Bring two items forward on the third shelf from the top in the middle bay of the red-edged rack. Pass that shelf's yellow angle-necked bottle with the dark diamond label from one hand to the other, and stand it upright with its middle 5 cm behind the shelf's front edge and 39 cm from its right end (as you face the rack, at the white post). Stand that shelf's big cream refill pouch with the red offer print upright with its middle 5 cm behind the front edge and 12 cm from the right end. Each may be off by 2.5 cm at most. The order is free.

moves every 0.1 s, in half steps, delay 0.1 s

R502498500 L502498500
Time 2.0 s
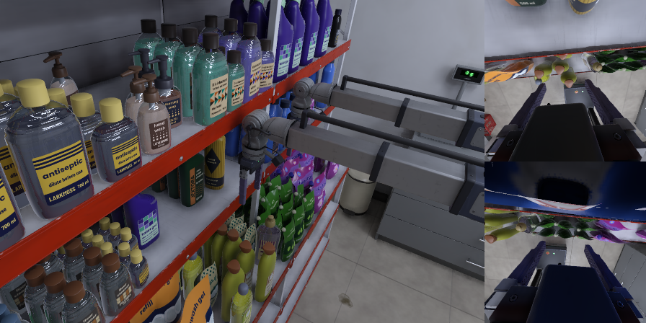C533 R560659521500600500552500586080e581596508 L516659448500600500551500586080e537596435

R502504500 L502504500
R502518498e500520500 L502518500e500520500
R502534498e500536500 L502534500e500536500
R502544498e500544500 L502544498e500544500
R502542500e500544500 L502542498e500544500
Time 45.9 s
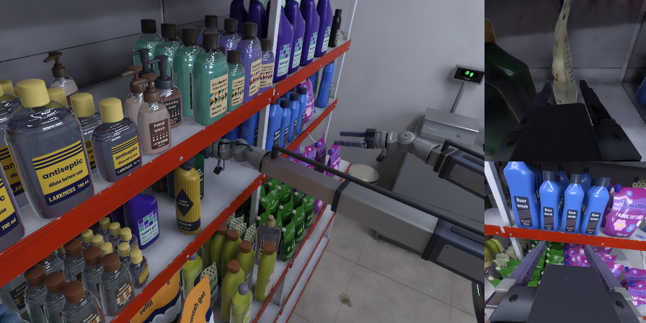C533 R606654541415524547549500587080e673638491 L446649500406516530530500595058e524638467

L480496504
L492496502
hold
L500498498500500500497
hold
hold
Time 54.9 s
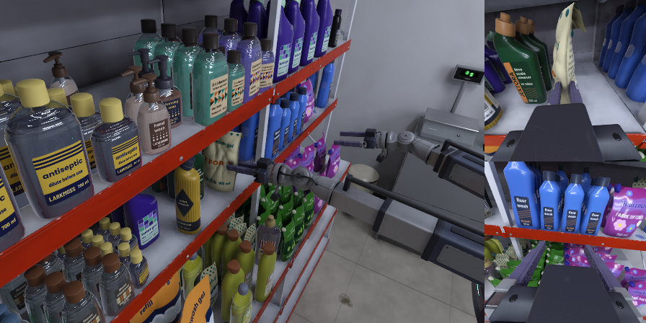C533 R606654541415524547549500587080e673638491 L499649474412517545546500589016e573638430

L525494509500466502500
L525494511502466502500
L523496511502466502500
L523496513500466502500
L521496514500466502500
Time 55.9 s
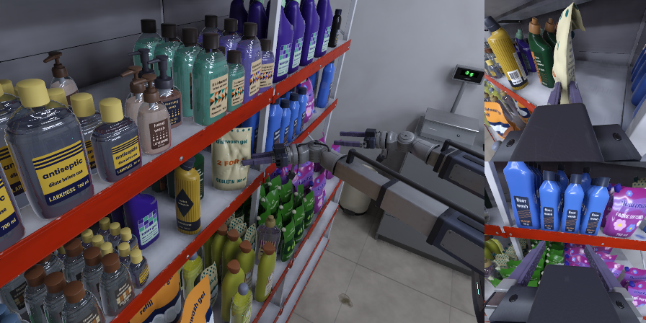C533 R606654541415524547549500587080e673638491 L509649481402516489489500599016e586638466

L518496518500472502500
L520496516500478502500
L521496510500486502500
L517496504
hold
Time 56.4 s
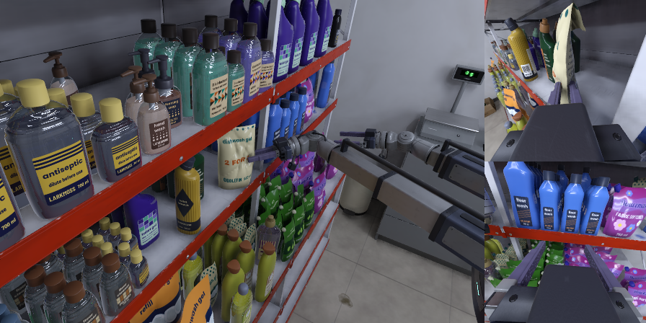C533 R606654541415524547549500587080e673638491 L514649486406516471470500595016e586638483

hold
hold
L502496500
L502496500498500502540
L502496500498500502540
L502496498500500502540
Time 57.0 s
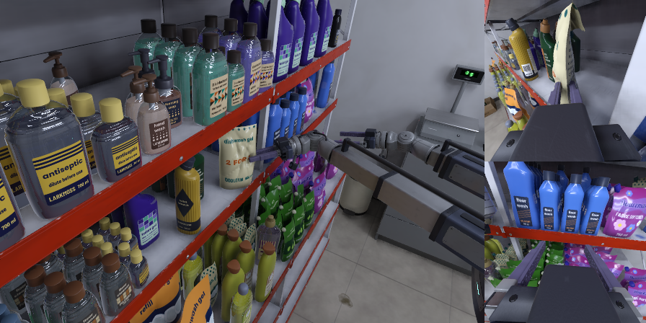C533 R606654541415524547549500587080e673638491 L514649486406516471470500595023e587638483

L502496498500500502534
hold
hold
hold
hold
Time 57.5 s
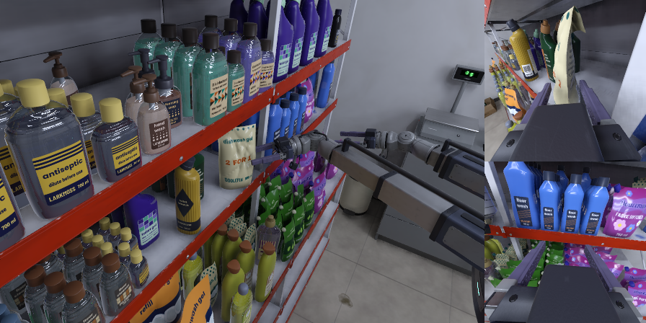C533 R606654541415524547549500587080e673638491 L514649486406516471470500595057e587638483

hold
hold
hold
hold
hold
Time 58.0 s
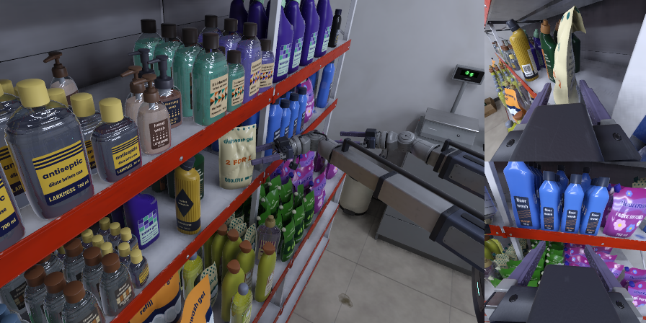C533 R606654541415524547549500587080e673638491 L514649486406516471470500595057e587638483

hold
hold
hold
hold
hold
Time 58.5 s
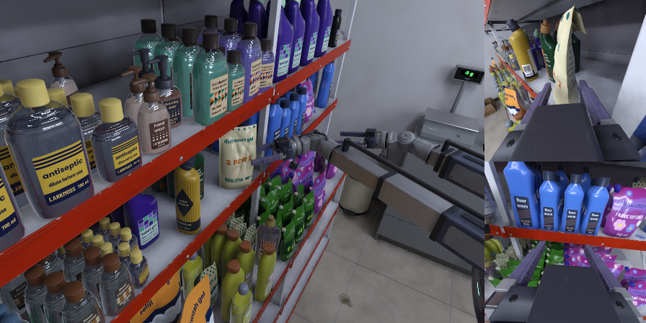C533 R606654541415524547549500587080e673638491 L514649486406516471470500595057e587638483

hold
L511498502
L524498505
L539498510
L552498513500500500523
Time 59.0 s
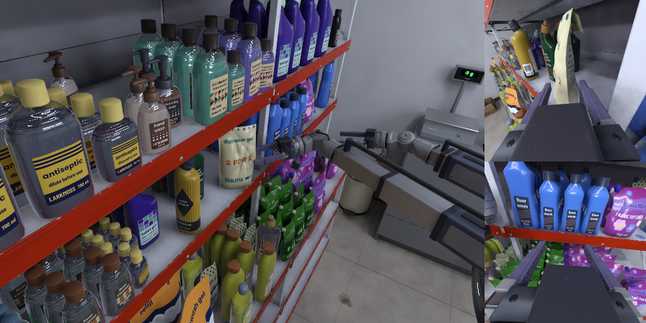C533 R606654541415524547549500587080e673638491 L517648487406516471470500595057e589638484

L564498510
L568498503
L574498494
L575498487
L563498488
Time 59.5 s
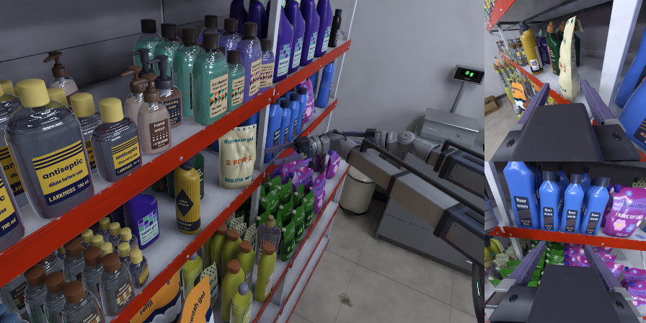C533 R606654541415524547549500587080e673638491 L536648488406516471470500596073e607638484

L545498490
L523500495
hold
hold
hold
